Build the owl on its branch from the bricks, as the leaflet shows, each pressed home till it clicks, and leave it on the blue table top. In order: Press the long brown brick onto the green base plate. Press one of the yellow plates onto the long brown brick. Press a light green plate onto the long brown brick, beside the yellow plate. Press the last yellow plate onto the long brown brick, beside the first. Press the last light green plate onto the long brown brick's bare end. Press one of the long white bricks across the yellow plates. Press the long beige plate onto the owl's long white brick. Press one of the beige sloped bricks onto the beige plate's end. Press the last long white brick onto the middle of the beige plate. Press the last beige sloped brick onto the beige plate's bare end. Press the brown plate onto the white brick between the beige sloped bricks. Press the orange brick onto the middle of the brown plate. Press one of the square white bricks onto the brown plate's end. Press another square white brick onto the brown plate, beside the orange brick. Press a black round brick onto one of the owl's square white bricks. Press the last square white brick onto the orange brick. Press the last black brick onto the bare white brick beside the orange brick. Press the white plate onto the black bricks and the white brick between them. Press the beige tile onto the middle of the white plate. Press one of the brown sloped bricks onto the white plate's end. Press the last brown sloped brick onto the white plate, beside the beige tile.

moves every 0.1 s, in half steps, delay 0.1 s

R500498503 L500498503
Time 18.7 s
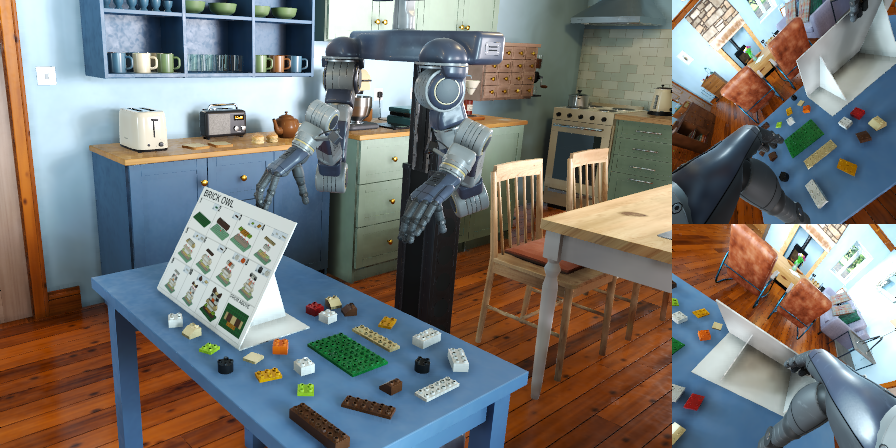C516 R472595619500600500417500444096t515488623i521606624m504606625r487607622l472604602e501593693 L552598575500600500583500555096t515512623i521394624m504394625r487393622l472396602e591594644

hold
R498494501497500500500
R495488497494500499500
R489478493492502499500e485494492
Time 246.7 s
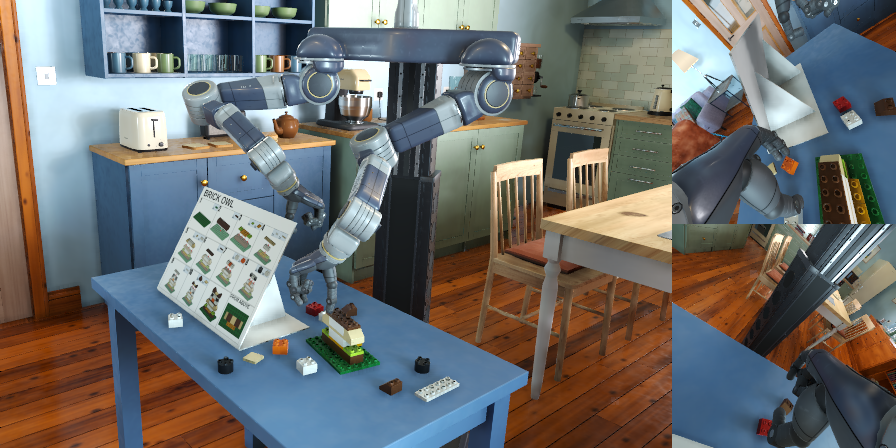C516 R484613616500600500583500556026t516519607i516576608m506544574r490540566l479539560e417538651 L491631549500600500584500446054t515491624i523422625m506422625r490460566l479461560e525558601

L458524503498462501500t501486499i500509499m500509498r500500498l500500498e493494520
L460526503498462501500t500499500i500500501m500501500r499500500l500499500
L462528502498464501500t500485498i500504500m500504499r500500499l500499499
L467532502498464501500t499502500i500496500m500495501r500500501l500500501
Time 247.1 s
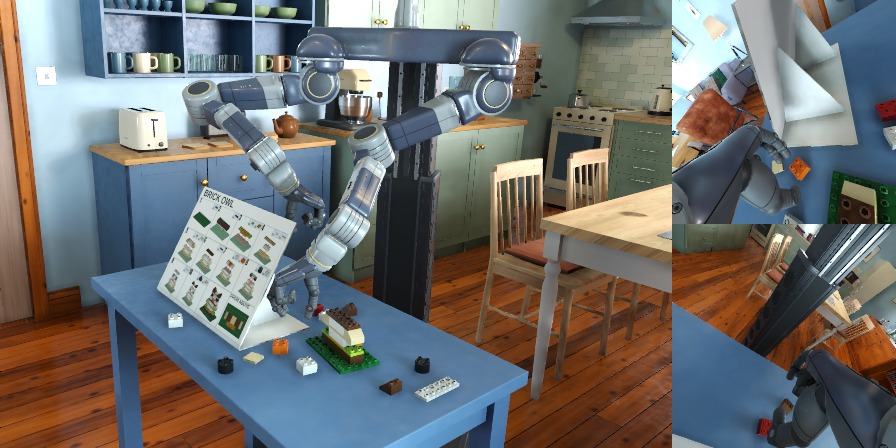C516 R484613616500600500583500556026t516519607i516576608m506544574r490540566l479539560e417538651 L482637549500600501596500472041t516482624i524426626m506426625r490460565l479461559e524557605

L471530503498468501500i500497500
L479528502498474501500
L490522502498480501500
L496516501501486502500
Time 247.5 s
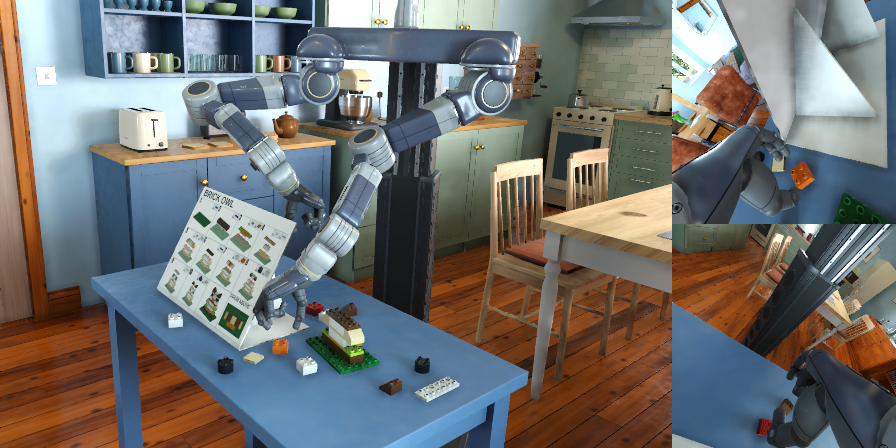C516 R484613616500600500583500556026t516519607i516576608m506544574r490540566l479539560e417538651 L475644549500600500600500494045t515483624i524423626m506423625r490460566l479461560e524559609

L498508501501492502500
L500504500498496501500
L503502501498498501500
hold
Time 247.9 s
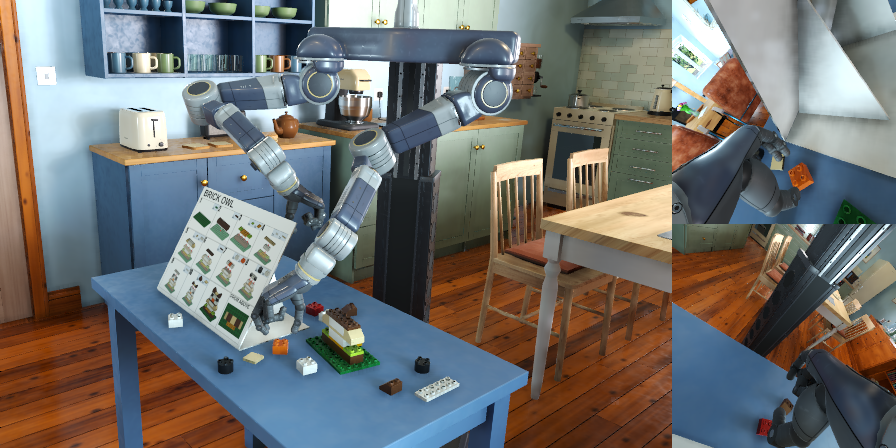C516 R484613615500600500583500556026t516519607i516576608m506544574r490540566l479539560e417538651 L475646549500600500600500500045t515483624i524423626m506423625r490460566l479461560e524560610

hold
L503498501
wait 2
L503514501
L503530503
L504536500499500498500
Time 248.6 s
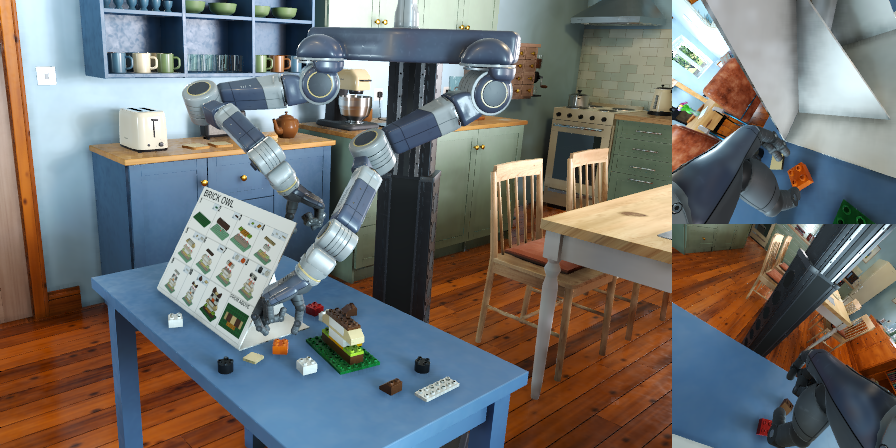C516 R484613616500600500583500556026t516519607i516576608m506544574r490540566l479539560e417538651 L475647549500600500600500500045t515483624i524423626m506423625r490460566l479461560e525561609

L503530501e507508480
L503524501
L503514501
L503506501
